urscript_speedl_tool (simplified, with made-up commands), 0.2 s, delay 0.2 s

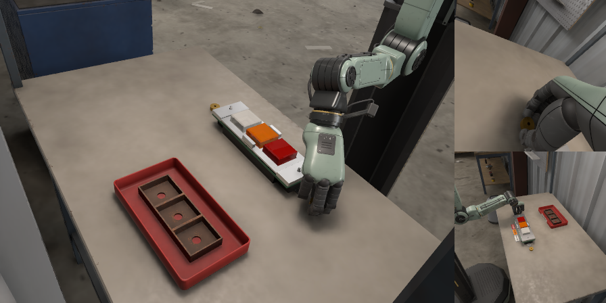R 251 578 531, 0 100 0, -12 0 -99, 20, tips 20 38 148, 31 77 149, 8 77 149, -13 49 77. Base. Camera 597, 7 65 75, 99 -10 0

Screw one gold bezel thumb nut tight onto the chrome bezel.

speedl(in_tool([0.001, 0.002, -0.089, 0.00, 0.00, 0.00]), a=5)
rq_move(246)
set_thumb([0.000, 0.000, 0.000])
set_index([-0.001, -0.005, 0.000])
set_middle([0.000, 0.000, 0.000])
set_ring([0.000, 0.000, -0.009])
set_base([0.000, 0.000, 0.00])
